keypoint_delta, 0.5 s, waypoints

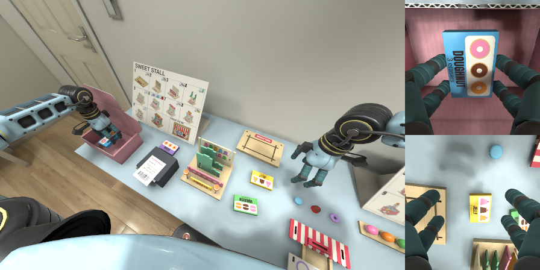R 326 421 192, 0 100 0, -38 0 -92, 75, tips 19 -45 131, 19 46 131, -19 46 131, -19 -46 131. L -427 495 391, 1 100 0, -89 1 46, 49, tips 19 31 131, 19 -35 131, -19 -34 131, -19 32 131. Base. Head 12 51. Camera 1309, 0 78 63, 100 0 0

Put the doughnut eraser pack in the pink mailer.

R500500500498500496501500504t500500499i500500499m500500499r500500499 L500545499513499494486500508t500491498i500514498m500514498r500487498 E500500
